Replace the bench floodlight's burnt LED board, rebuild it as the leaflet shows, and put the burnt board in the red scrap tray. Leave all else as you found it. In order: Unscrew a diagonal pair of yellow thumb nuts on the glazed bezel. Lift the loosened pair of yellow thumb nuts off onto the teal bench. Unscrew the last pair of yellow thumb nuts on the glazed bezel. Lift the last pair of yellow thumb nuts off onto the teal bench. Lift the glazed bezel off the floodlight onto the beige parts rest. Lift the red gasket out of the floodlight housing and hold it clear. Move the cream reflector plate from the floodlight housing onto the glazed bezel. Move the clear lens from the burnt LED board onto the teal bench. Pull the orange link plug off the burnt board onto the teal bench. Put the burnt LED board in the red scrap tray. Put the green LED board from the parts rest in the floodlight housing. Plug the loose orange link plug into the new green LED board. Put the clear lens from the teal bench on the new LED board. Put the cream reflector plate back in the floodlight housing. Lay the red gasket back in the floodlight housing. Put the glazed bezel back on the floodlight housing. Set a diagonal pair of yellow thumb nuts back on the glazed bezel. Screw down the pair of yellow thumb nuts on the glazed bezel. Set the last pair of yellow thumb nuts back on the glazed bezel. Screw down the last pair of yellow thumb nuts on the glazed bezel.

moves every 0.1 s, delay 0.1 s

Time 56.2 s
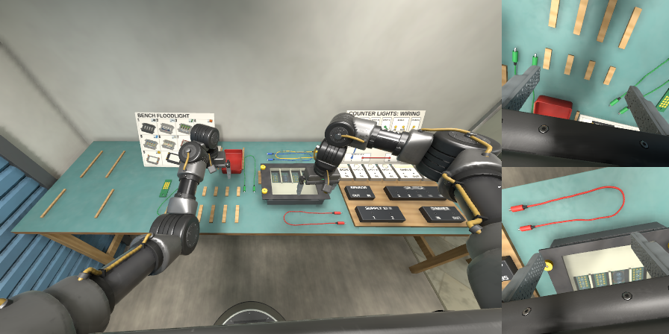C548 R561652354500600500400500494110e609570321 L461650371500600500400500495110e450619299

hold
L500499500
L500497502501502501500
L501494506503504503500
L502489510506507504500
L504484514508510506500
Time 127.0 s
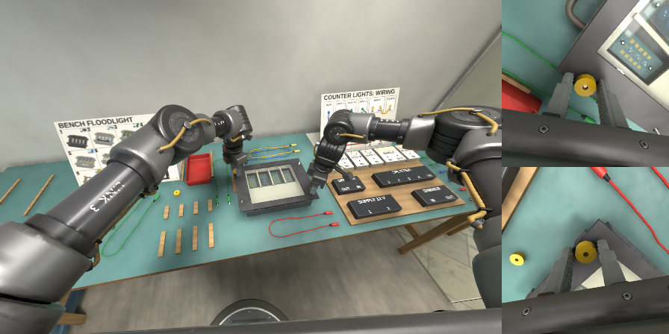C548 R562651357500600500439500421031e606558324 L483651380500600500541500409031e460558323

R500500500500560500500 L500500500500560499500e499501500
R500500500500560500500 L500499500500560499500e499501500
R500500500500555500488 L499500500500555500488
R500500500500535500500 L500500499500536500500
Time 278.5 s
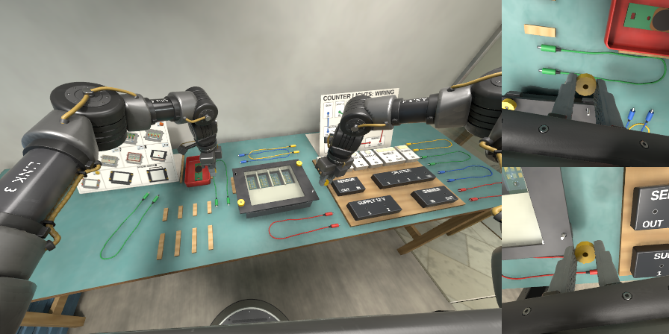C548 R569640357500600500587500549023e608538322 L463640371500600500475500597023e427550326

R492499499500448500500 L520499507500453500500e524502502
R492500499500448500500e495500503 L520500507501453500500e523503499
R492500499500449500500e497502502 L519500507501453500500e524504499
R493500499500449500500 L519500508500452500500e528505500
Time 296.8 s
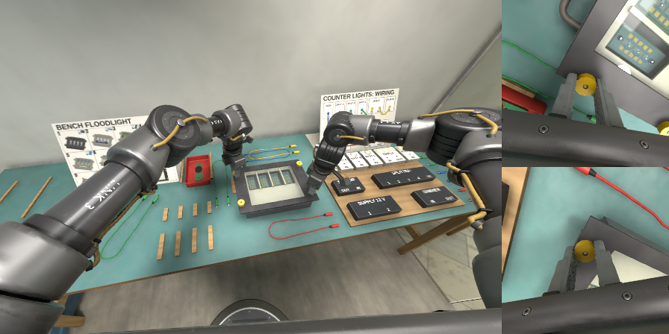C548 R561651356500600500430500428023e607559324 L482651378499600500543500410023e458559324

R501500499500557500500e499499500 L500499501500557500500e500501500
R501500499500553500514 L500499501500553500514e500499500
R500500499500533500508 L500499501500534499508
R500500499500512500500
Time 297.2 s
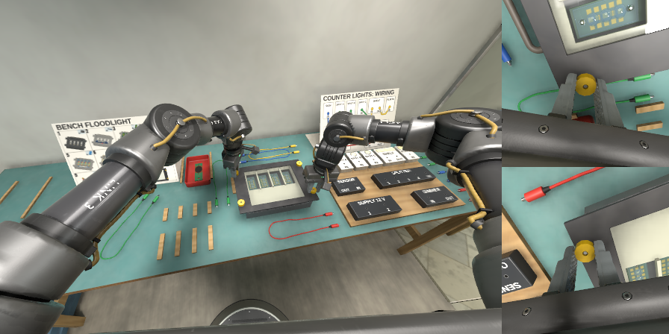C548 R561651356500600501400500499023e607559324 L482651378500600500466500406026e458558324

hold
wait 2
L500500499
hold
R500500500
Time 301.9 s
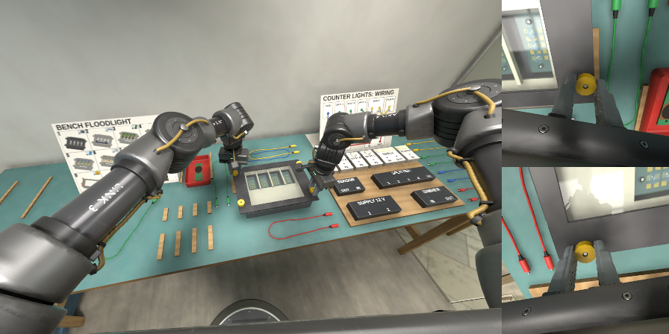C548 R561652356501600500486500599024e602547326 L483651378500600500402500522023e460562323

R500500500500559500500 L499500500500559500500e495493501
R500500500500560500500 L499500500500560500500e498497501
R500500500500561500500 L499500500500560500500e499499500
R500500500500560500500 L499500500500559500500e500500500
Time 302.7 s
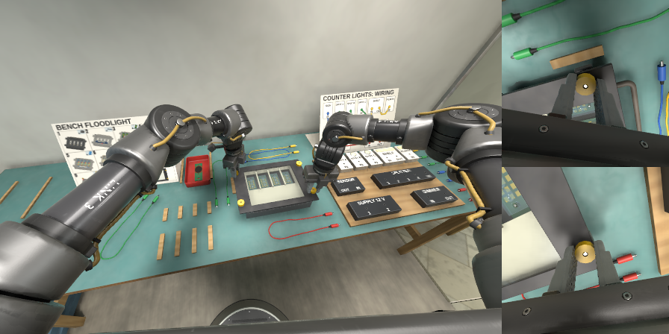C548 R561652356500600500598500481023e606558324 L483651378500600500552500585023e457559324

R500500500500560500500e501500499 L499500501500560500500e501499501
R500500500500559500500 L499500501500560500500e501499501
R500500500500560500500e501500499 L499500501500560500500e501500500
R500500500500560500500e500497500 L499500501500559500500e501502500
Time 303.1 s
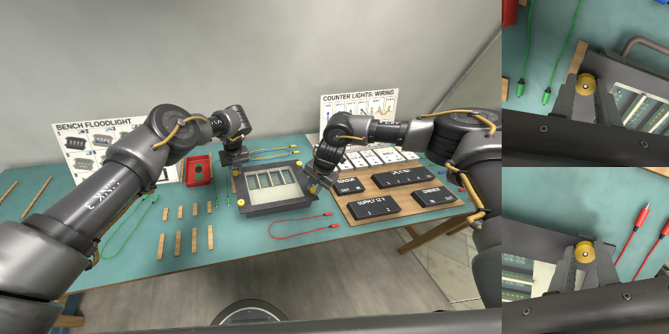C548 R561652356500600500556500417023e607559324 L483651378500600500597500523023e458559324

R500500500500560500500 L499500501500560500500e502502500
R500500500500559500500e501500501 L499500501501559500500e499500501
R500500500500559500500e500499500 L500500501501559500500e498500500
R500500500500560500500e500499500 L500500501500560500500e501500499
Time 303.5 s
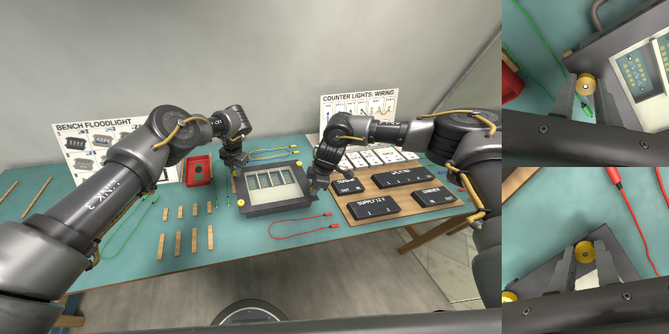C548 R561652356500600500460500408023e607559324 L482652378500600500572500430023e457559324

R500500500500560500500e500499500 L500500501500560500500e500499500
R500500500500560500500 L500500501500560500500e500500499
R500500500500556500515 L500500501500556500514e501501500
R500499500500534500508 L500500501500534500508
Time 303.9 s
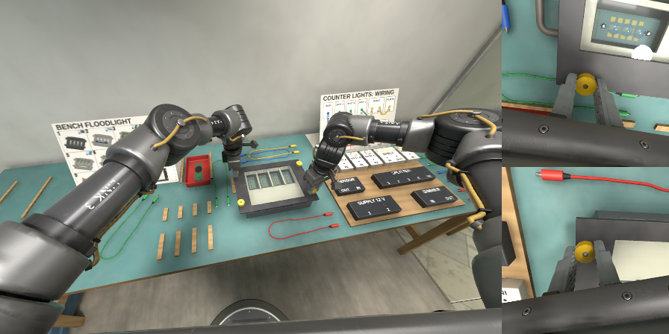C548 R561652356500600500407500463023e607559324 L482651378499600500502500400023e458559324

R500499500500512500500 L500500501500512500500
R500500500500502500500
R500501500500496500500 L501500499500496499500
R500500499500475500500 L501500499500475499500
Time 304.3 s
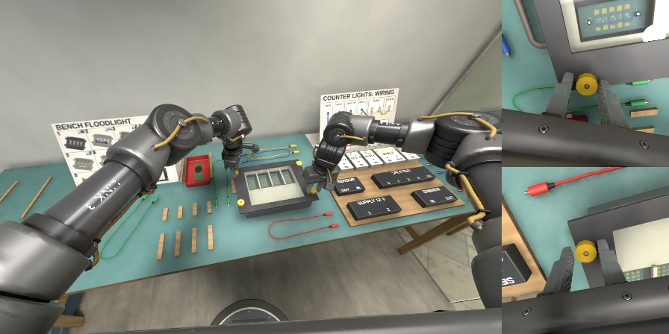C548 R561652356500600500402500481031e607560323 L482651378500600500484500401031e457558324

R499500499500453500500 L499499500500453500500
R499500500500442500500e497489502 L500500500500443500500
R500499500500441500500 L500500499500441500500
R500499500500441500500 L500500499500441500500e507509497
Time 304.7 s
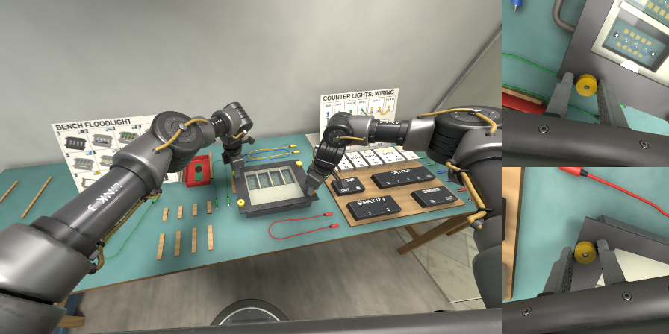C548 R561652356500600500436500423031e606558324 L482651378500600500549500413031e459562323

R500500500500440500500 L499500499499440500500e504502500
R500500500500440500500 L500500500499440500500e501498500
R500499500500441500500 L500500500500441501500e501498500
R500499500500440500500 L500500500500440501500e501499499
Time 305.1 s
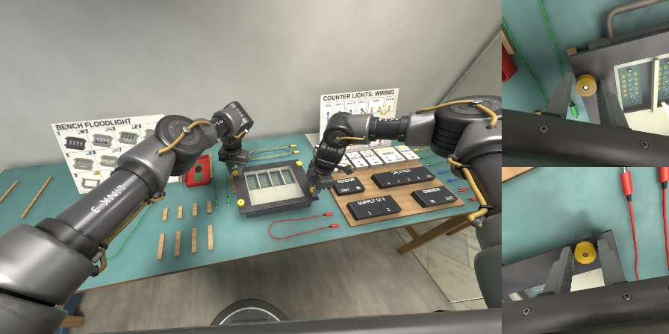C548 R561652356500600500519500402031e605553325 L482651378500600499599500484031e461564323

R500499500500440500500 L500499500500440500500e500500500
R500500500501440500500 L500499500500441500500e500500500
R500500500501440500500 L499500500500440500500e498500500
R500500499500441500500 L500500499500441500500e498500500
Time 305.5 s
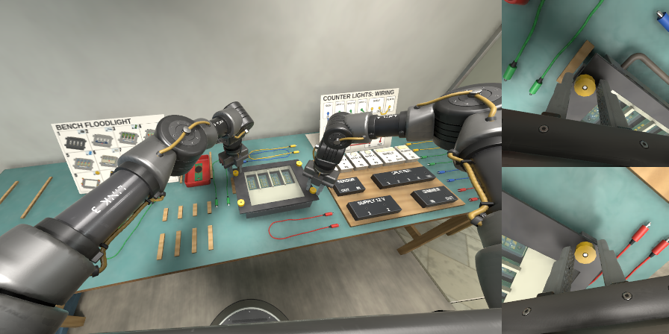C548 R561652356500600500589500454031e603549326 L482651378500600500575500567031e461564322

R499499500500440500500e497495501 L500500499500440500500e499501500
R499499500500441500500e500501500 L500500500500441500500e500501500
R501500500500440500500e501502500 L500500500500440500500e499500501
R501500500500441500500e500500500 L500500500500441500500e500501500
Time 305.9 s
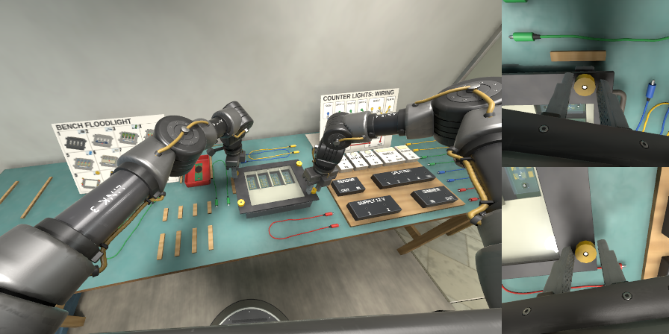C548 R561652356500600500586500550031e601546326 L482652378500600500484500599031e460564323

R500500500500440500500e500500500 L499500500500440500500e501501501
R499500500500440500500e500500500 L500500499500440500500e500500500
R500500500500441500500e500500500 L500500499500440500500e499499501
R500500499500440500500e501500501 L500500500499440500500e501499500
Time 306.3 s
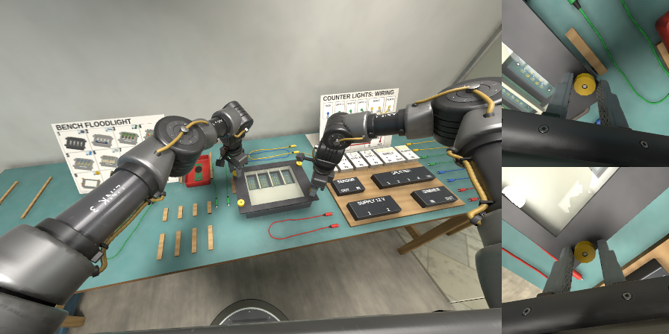C548 R561652356500600500514500599031e601546326 L482652378500600500412500548031e460564323

R500500499500441500500e501500500 L500499500500441500500e501500500
R500500500500441500500 L500499500500441500500e505504497
R500499500500445500489 L499500500500445499489e505505499
R500499500500465500500 L500501499500465500500
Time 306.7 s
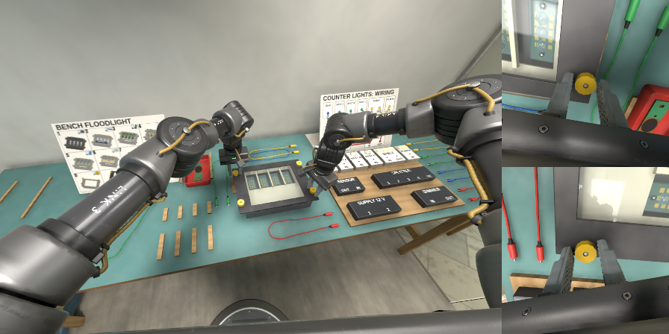C548 R561652356500600500441500581031e601546326 L482651378500600500404500473031e461565322

R499500500500488500500 L499500499500488500500
hold
hold
R500500499500500500495 L500500500500501500495
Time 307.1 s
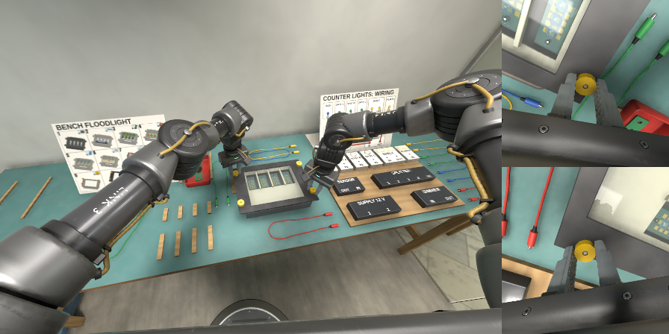C548 R561652356500600500425500567025e600544327 L482652378500600500411500454024e462566322

hold
hold
R500500499500525500500 L500499500500525500500e491492504
R500500499500550500500 L500499500500550500500
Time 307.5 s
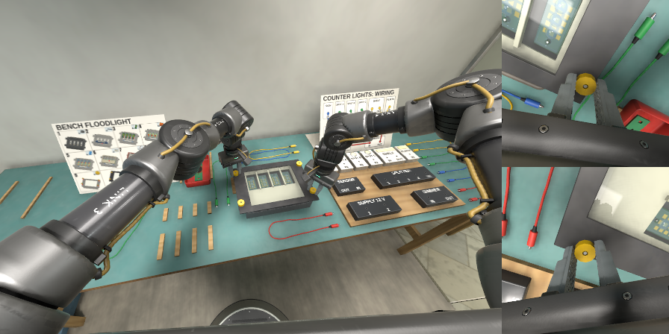C548 R561651356500600500436500577025e600544326 L482652378500600500405500468024e461565322

R499500499500559500500 L500499500500558500500
R499500500500561500500 L500499500500560500500
R499500500500561501500 L499499500500559500500
R499500500500560501500 L499499500500559500500e497494500
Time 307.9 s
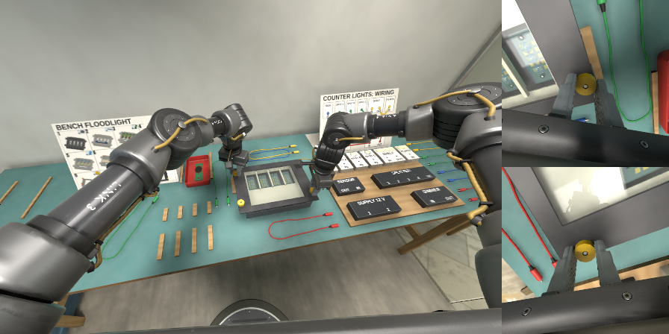C548 R561652356501600500519500598025e603550326 L482652378500600500415500553024e458559324

R500500500500559500500 L499499500500559500500e499499499
R500500500500559500500 L499499500500559500500e500500499
R500500500500560500500 L499499500500559500500e500499499
R500500500500560500500 L499499500501560500500e499499501
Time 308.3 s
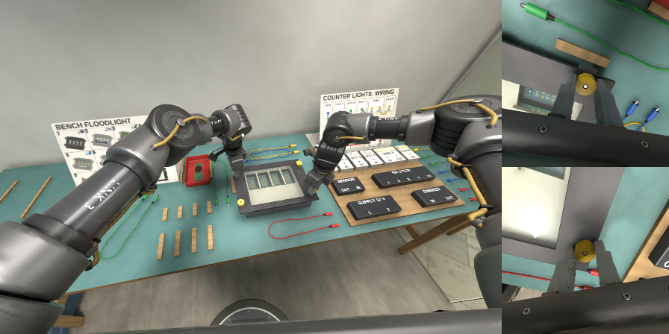C548 R561651356500600500583500556025e605553325 L483651378500600499477501597024e457559324

R500500501500559500500 L499499500501559500500e499500501
R500500501500560500500 L499499501500560500500e502500499
R500500501501560500500 L499499500500560500500e500500500
R501500501501561500500e501500500 L499499501500560500500e501499500
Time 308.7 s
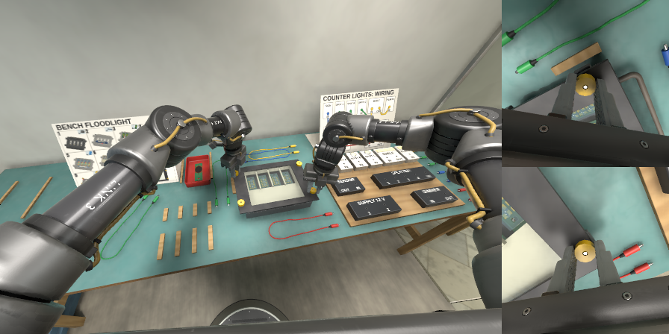C548 R561652356500600499596500471025e606558324 L483652378500600499562500579023e458559324

R501500501500560500500 L499499501500559500500e501498500
R501500501500559499500e500499500 L499499501501559500500e499499500
R501500500500559499500e499499500 L499499501501559500500e498500501
R501500500500560499500 L499499501501560500500e498500501
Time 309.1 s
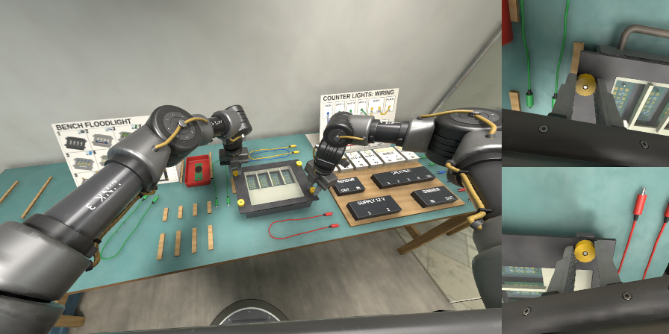C548 R561652356499600500526500403025e607559324 L482652378500600499600500491023e458559324

R501500500500560500500e500499500 L499499501500560500500e500498500
R501500500500560500500 L499499501500560500500e500498500
R499500500500560500500e498498500 L499500500500561500500e499499500
R499500501500556500500e498497500 L499500500500557500500e499499500
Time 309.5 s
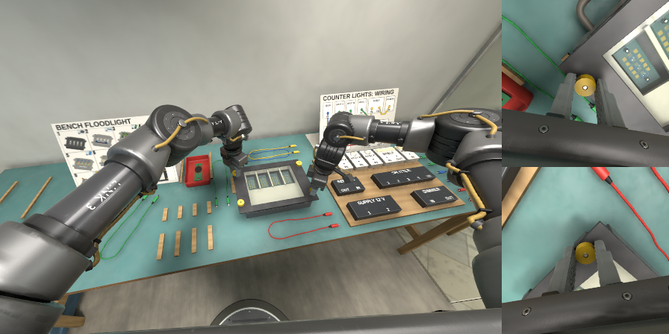C548 R561651356500600500442500419024e606558324 L482651378500600500556500417025e457559324

R499500501500536500500 L499500500500536500500
R500500501500514500500 L500500501500513500500
R500500500 L500500501
hold
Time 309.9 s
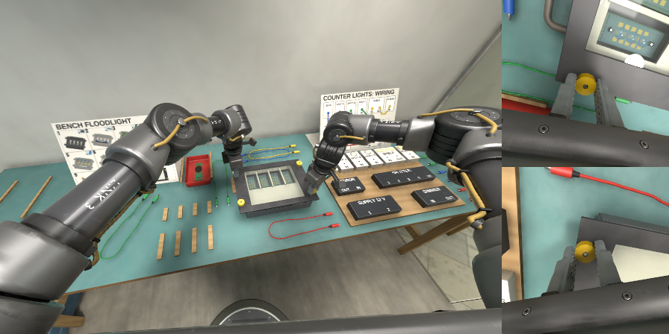C548 R561651356500600500419500441025e606558324 L482651378499600500527500404024e458558324

R500500500500503500500 L500500501501503500500
R500500500500515500500 L500500501501515500500e500503500
R500500500500526500500 L500500501500526500500
R500500500500520500500 L500500500500520500500e501502500
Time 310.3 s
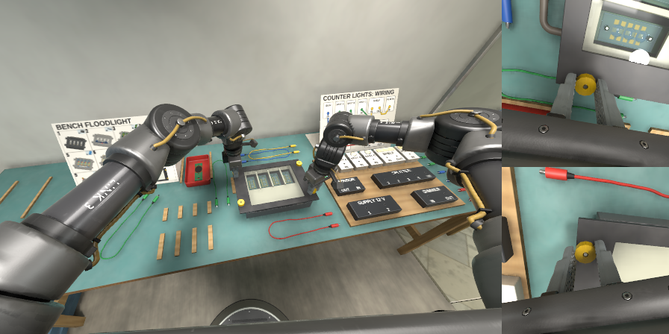C548 R561652356500600500409500458025e607559324 L482652378500600500508500400025e458559324

L500500501500508500500
hold
hold
R500500501500515500500e498495502
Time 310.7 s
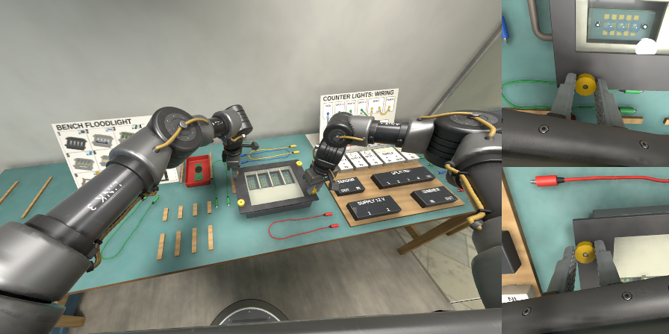C548 R561652356500600500407500464025e607560324 L482652378500600500501500400025e458560324

R500500501500527500500
R500500501500520500500
R500500500500507500500
Re498495501
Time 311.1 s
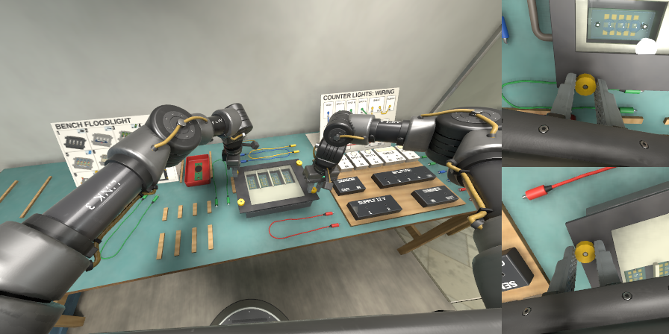C548 R561651356500600500401500488024e607558324 L482651378500600500501500400025e458559324

hold
hold
L500500501501515500500
L500500501501527500500e495497502
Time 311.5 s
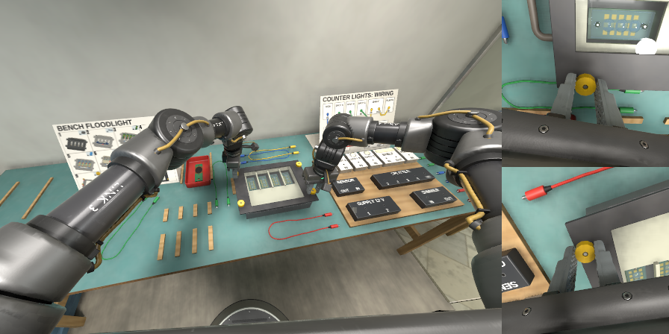C548 R561653356500600500401500489023e606559324 L483653378500600500492500400025e458560324

L499500500500520500500
hold
L500500501500501500500
hold
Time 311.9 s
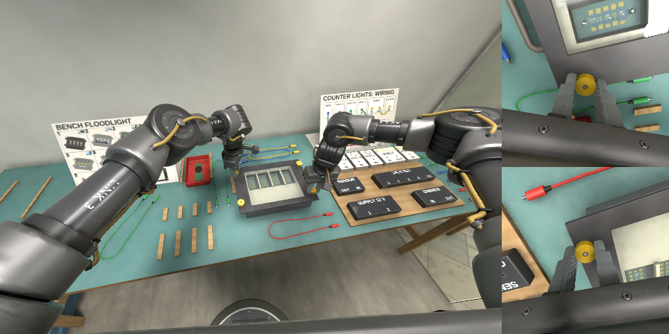C548 R561652356500600500401500489023e606558324 L482651378500600500475500403024e458559324

hold
R500500500500500500517 L500500501500500500516
hold
hold
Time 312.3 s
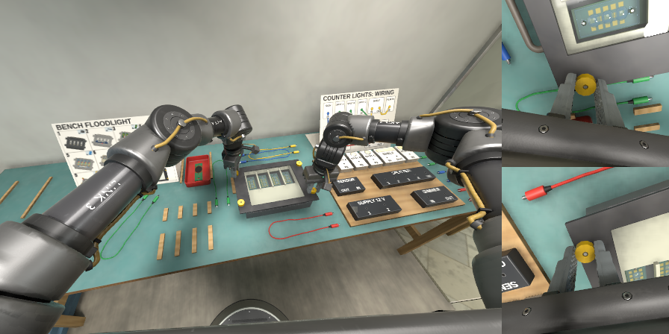C548 R561652356500600500401500489035e607558324 L482651378500600500475500403039e458559324

L500500499
R500499500 L500499499
R500494500 L500494499
R500487500 L499488499
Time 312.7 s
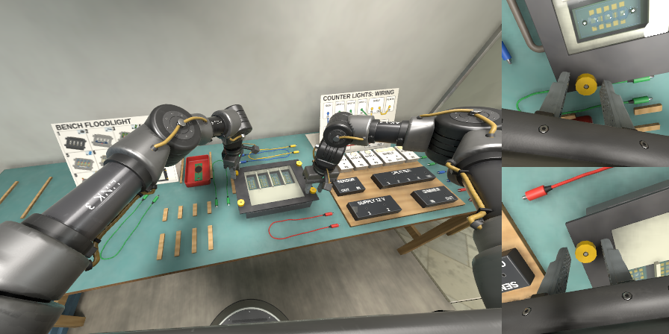C548 R561651356500600500401500489040e607558324 L482651378500600500475500403040e458559324

R501480501e502485500 L497480499
R505475503e503475499 L494475496
R518475510e507475495 L482476489
R529479516e511480493 L469480482
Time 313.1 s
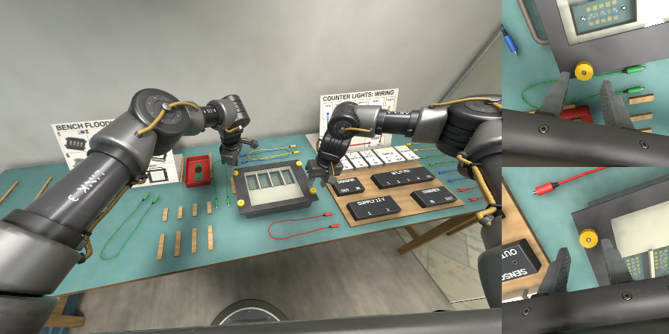C548 R563643357500600500401500489040e607552323 L480643377500600500475500403040e453552325

R534483520e508480494 L465483479
R535485522e506481495 L465484480
R529491516 L471491482
R521493511 L480492488
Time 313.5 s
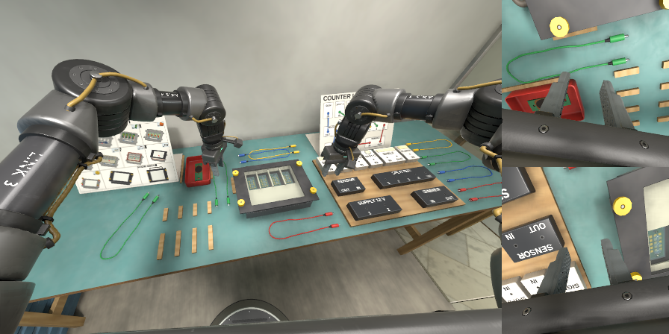C548 R579635366500600500401500489040e612542321 L465635368500600501475501403040e427539326

R511496506 L490496494
R504499502
hold
hold
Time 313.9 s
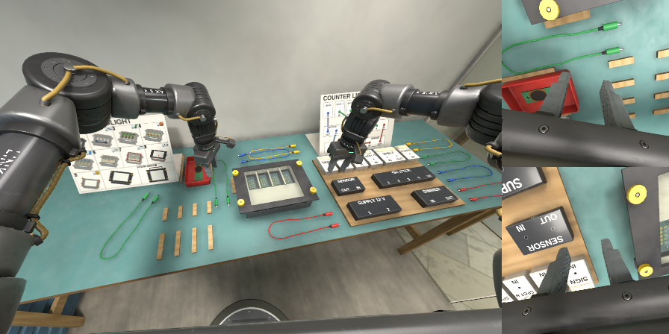C548 R582634368500600500401500489040e612542320 L462634366500600500475500403040e424538325

hold
hold
R499500499
hold
R499500500
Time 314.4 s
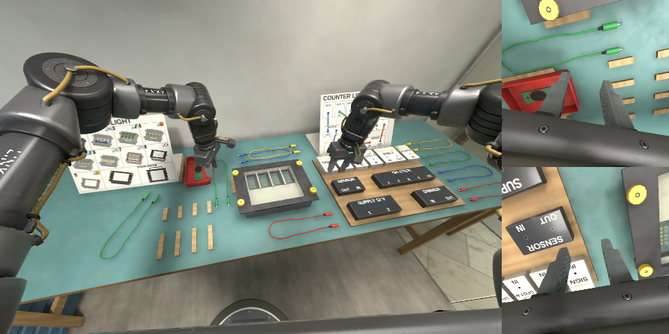C548 R581634368500600500401500489040e612542320 L462634366500600500475500403040e424538325

hold
hold
hold
hold
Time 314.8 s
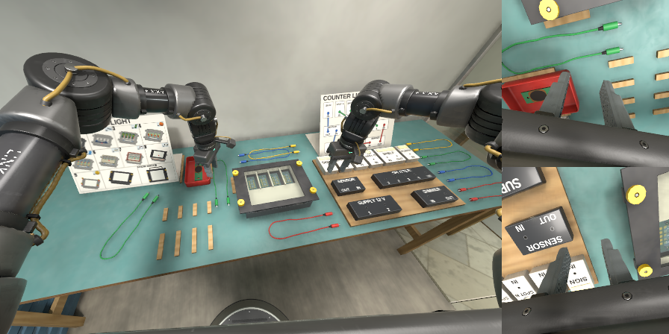C548 R581634368500600500401500489040e612542320 L462634366500600500475500403040e424538325

hold
hold
hold
hold
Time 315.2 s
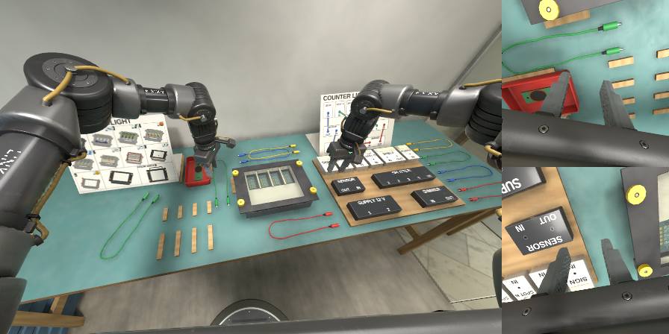C548 R581634368500600500401500489040e612542320 L462634366500600500475500403040e424538325

done
